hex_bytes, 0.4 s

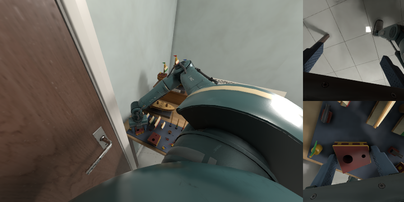R -82 601 385, 0 100 0, 97 0 23, 66. L -315 549 -375, 0 100 -2, 66 1 75, 110. Base. Head -49 41. Camera 626, 0 66 75, 100 0 0

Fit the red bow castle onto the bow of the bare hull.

7FF80180380D8028018C3800800800800800800000800800800800800
